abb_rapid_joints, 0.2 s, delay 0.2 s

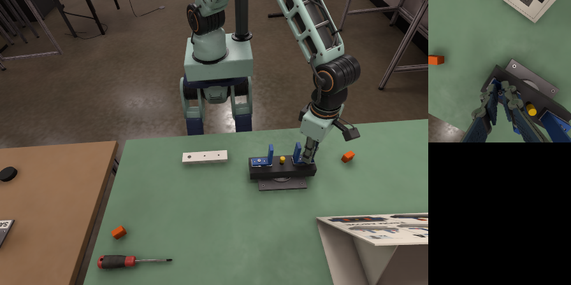R joints -32 41 0 88 0 50 -17, 503 289 104, 0 0 -100, 74 -67 0, 10. Torso joints 405. Base. Camera 925 68 705, -63 -8 -77, 0 99 -10
MoveAbsJ [-31.6,40.9,-0.4,88.4,0.5,50.5,-17.0], vmax, fine, tool0;
g_MoveTo 10.1;
Set_torso [405.3];
Set_base [0.0,0.0,0.0];

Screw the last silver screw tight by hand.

MoveAbsJ [-24.8,41.0,9.9,89.0,-8.2,50.7,-51.2], vmax, fine, tool0;
g_MoveTo 24.5;
